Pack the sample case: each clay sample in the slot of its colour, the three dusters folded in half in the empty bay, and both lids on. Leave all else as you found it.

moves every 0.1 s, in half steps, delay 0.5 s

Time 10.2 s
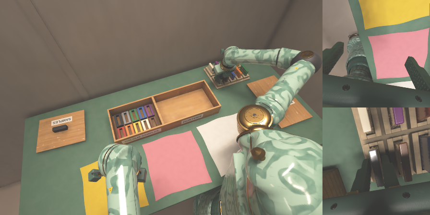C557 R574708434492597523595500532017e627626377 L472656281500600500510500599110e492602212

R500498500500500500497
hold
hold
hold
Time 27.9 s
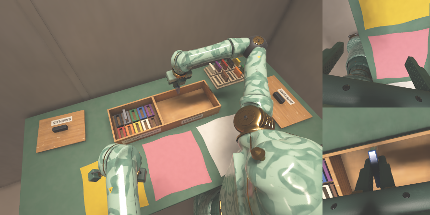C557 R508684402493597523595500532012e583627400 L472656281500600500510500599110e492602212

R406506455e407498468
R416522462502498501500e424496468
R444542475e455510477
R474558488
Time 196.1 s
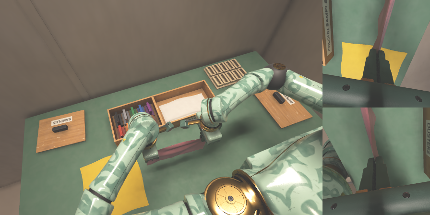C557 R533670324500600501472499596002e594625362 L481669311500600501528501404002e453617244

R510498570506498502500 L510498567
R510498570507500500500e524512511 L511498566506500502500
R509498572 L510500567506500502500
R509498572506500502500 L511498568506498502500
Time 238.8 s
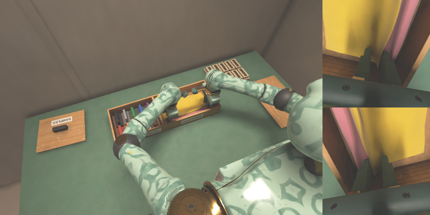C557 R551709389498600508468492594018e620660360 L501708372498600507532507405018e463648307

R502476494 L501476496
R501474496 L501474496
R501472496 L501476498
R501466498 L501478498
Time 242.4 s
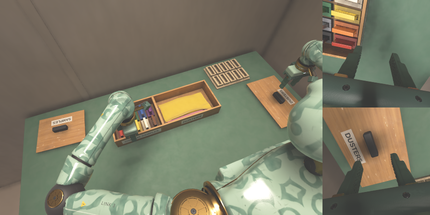C557 R650686398499600500403499474050e682649336 L461674332499600501533501406050e434625265

R498510499 L496498495
hold
R500500500
hold
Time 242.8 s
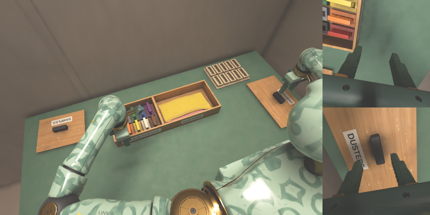C557 R652697398500600499405500468050e679657333 L455673327500600501533501406050e433624258

R500502500
R498512499
R498524499
R498538499
R500544500502498501500e477536488
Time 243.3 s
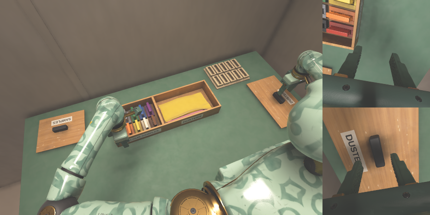C557 R652699398500600499405500468050e678659333 L454673326500600501533501406050e433623257

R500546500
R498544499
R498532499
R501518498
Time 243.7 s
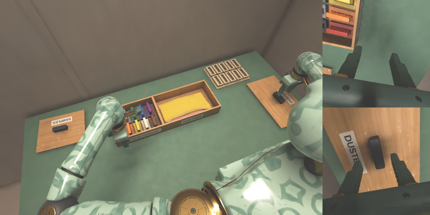C557 R652702398500600499405500468050e677661332 L454673326500600501533501406050e433623257

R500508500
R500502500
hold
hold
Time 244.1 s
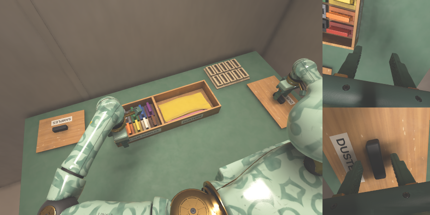C557 R652711398499600500405499468050e673667330 L454673326500600501533501406050e433623257

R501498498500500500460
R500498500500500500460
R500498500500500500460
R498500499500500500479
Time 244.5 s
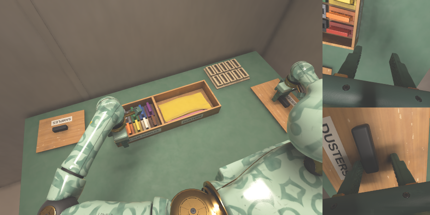C557 R652714398500600500405500468050e672668329 L454673326500600501533501406050e433623257

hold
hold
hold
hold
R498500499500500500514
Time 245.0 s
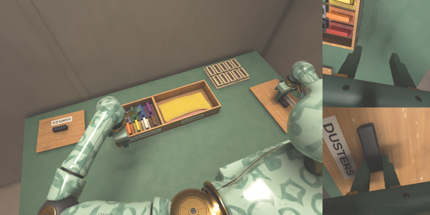C557 R652714398500600500405500467022e672668329 L454673326500600501533501406050e433623257

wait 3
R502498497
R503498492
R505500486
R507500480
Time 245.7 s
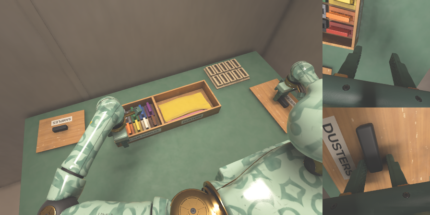C557 R652714398500600500405500467036e672668329 L454673326500600501533501406050e433623257

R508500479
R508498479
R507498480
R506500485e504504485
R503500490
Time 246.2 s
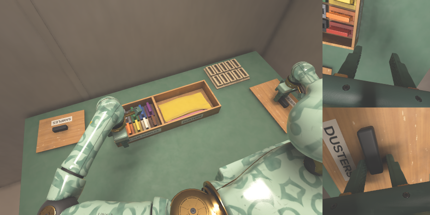C557 R652714397500600500405500467036e673668328 L454673326500600501533501406050e433623257

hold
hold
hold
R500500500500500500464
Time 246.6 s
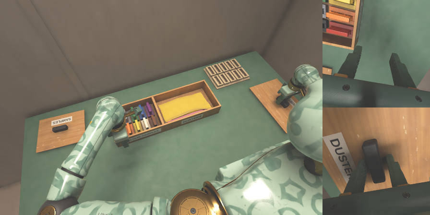C557 R654714392500600500405500467036e676668324 L454673326500600501533501406050e433623257

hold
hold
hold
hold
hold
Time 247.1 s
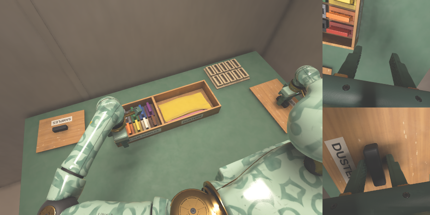C557 R654714391500600500405500467036e676668323 L454673326500600501533501406050e433623257

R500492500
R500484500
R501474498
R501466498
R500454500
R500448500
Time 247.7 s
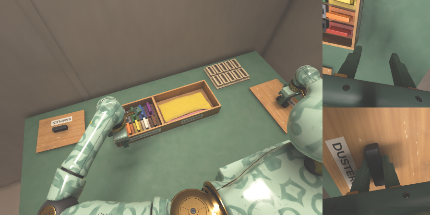C557 R654714391500600500405500467022e676668323 L454673326500600501533501406050e433623257

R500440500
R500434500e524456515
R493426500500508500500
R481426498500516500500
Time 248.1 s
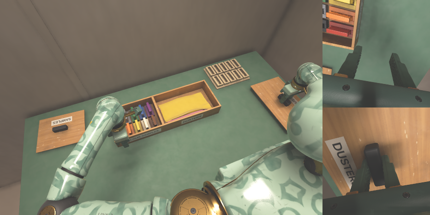C557 R654708391500600500405500467022e678665323 L454673326500600501533501406050e433623257

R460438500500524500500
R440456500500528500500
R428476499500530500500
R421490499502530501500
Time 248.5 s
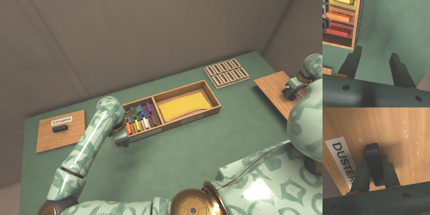C557 R654695391500600500405500468022e683657326 L454673326500600501533501406050e433623257

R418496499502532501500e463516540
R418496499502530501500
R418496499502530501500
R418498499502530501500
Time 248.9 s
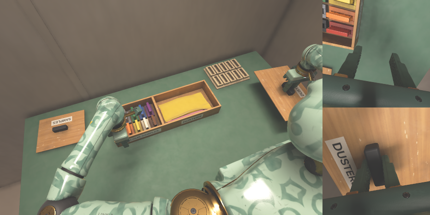C557 R645684391501600500401501486022e686645333 L454673326500600501533501406050e433623257

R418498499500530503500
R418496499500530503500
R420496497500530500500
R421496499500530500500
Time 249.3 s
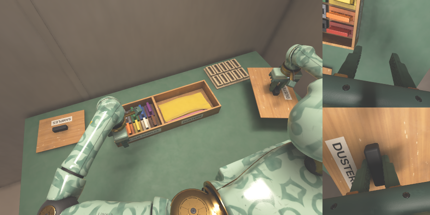C557 R628684391501600500400501509022e679647341 L454673326500600501533501406050e433623257

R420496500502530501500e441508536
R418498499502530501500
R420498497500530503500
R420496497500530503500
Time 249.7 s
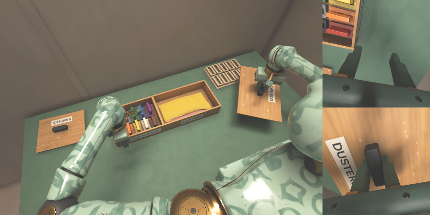C557 R610684391500600500405500532022e669648350 L454673326500600501533501406050e433623257

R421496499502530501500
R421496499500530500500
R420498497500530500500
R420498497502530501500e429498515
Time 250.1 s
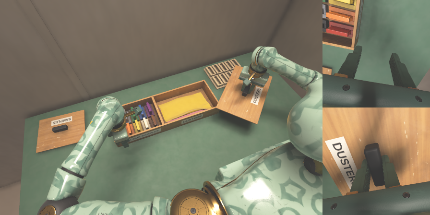C557 R593684390501600500415501552022e657648358 L454673326500600501533501406050e433623257

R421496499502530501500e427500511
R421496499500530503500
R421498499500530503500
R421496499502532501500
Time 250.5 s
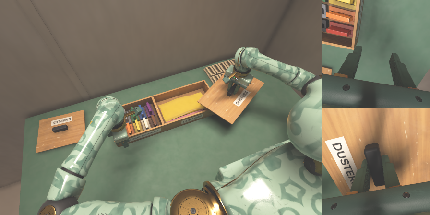C557 R576684390501600499429501571022e643646365 L454673326500600501533501406050e433623257

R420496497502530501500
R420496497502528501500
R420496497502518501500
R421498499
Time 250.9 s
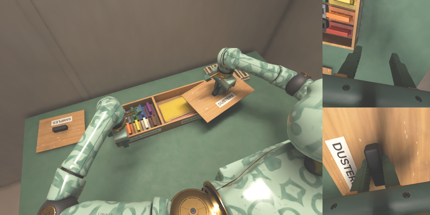C557 R559684390500600500447501585022e627645367 L454673326500600501533501406050e433623257

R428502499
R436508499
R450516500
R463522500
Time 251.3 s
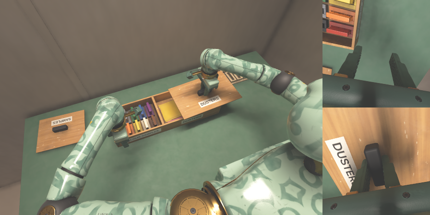C557 R542684390501600500467501594022e611642367 L454673326500600501533501406050e433623257

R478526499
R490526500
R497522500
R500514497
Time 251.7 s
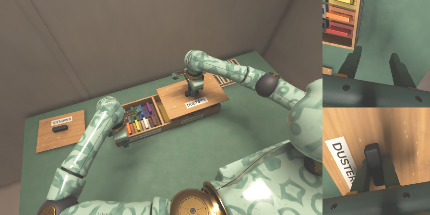C557 R527685389501600500468501595022e595640363 L454673326500600501533501406050e433623257

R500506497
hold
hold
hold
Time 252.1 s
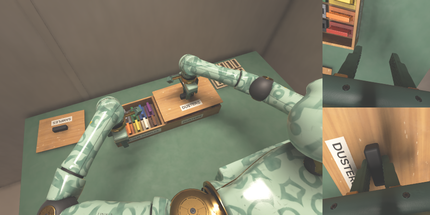C557 R523691390500600500468500595022e589641360 L454673326500600501533501406050e433623257

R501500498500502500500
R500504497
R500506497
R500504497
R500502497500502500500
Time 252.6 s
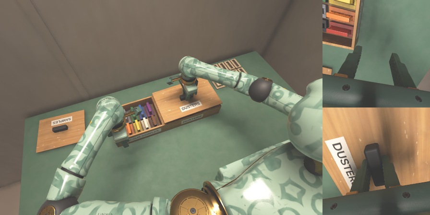C557 R523693389500600500467500595022e589642359 L454673326500600501533501406050e433623257

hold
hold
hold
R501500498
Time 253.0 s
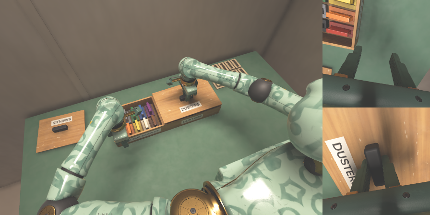C557 R523694389500600500468500595022e588642359 L454673326500600501533501406050e433623257

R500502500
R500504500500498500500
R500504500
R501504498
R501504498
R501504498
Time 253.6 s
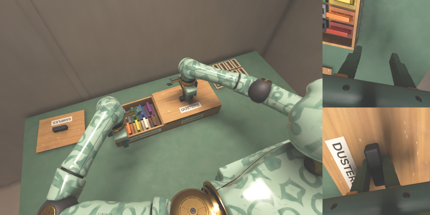C557 R523695389500600500469500595022e588643359 L454673326500600501533501406050e433623257

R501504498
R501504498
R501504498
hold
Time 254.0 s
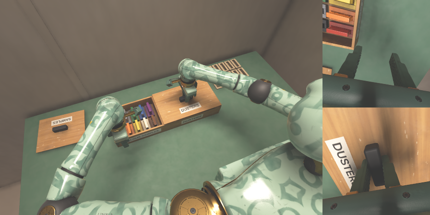C557 R522696389500600500468500595022e588643359 L454673326500600501533501406050e433623257

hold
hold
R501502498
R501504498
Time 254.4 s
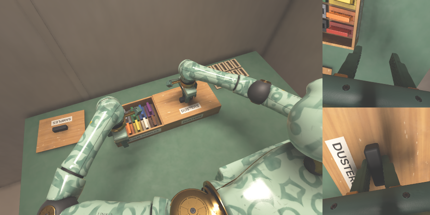C557 R522697389500600500468500595022e588644358 L454673326500600501533501406050e433623257

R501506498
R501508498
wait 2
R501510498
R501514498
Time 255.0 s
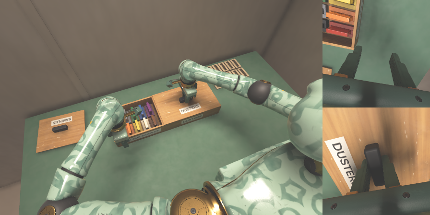C557 R522698389500600499468500595022e588644358 L454673326500600501533501406050e433623257

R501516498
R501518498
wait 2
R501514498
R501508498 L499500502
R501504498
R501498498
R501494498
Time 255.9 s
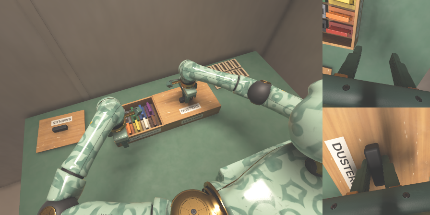C557 R522698389500600500468500595022e587644358 L455673326500600501533501406050e433623257

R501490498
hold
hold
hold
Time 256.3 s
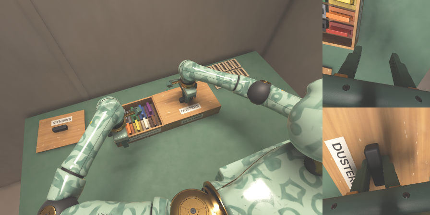C557 R522698389500600500468500595022e588644358 L454673326500600501533501406050e433623257

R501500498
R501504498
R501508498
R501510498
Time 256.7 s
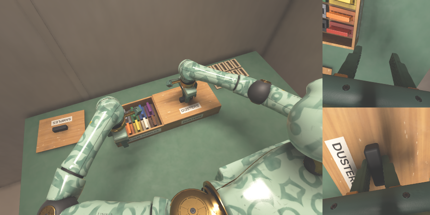C557 R522697389500600500468500595022e588644358 L454673326500600501533501406050e433623257

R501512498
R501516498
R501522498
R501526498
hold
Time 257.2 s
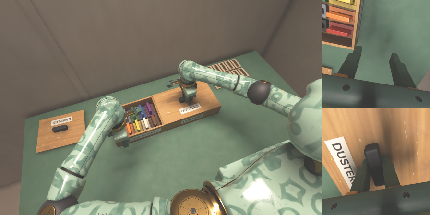C557 R522698389500600500468500595022e588644358 L454673326500600501533501406050e433623257

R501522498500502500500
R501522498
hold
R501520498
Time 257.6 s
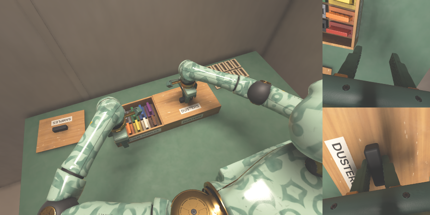C557 R522698389500600500468500595022e587644358 L455673326500600501533501406050e433623257

R501514498
R501508498
R501500498
R501496498500502500528
R501494498
hold
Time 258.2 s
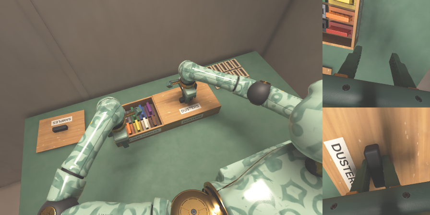C557 R522699389500600500468500595022e587644358 L454673326500600501533501406050e433623257

hold
hold
hold
hold
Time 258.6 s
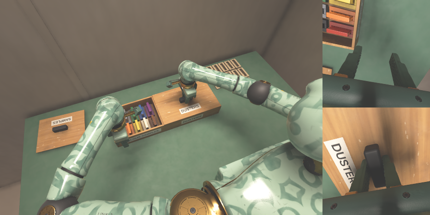C557 R522698389500600499468501595039e588644358 L454673326500600501533501406050e433623257

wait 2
R500488500 L497500498
R500476500 L490500497
R501460498 L482502494
R504446498 L474502491
R510432497 L467504491
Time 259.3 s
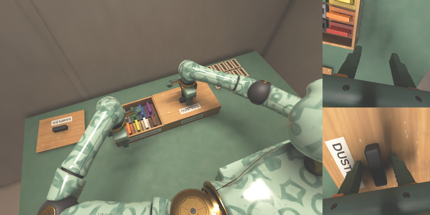C557 R522698389500600500469500595050e588644358 L454673326500600501533501406050e433623257

R519426494 L461504489
R548442489 L457506488
R577466480 L455506487
R595488476500506500500 L457506488499496502500
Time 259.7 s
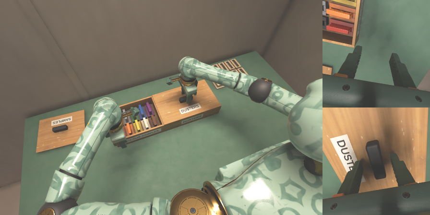C557 R523692389500600500469500595050e588642359 L452673325500600501533501406050e433623256

R599498474498512499500 L455504487499490502500
R598502473497518498500e601506515 L452504487500486500500
R598502473497518498500e600502507 L452506487500486500500
R599502474498518499500e600498502 L454506485500486500500
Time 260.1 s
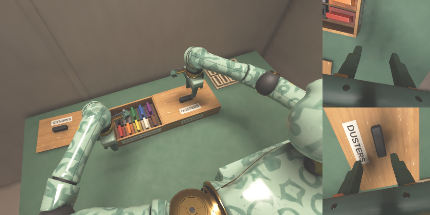C557 R529679387500600500469500595050e594638364 L443674323500600501533500406050e433622251

R599500474498520499500e601494495 L455504487500486503500
R599502471498520499500 L455506487500486503500
R598500473498518499500 L452506487500486500500
R599502474496518499500 L454506485500486500500
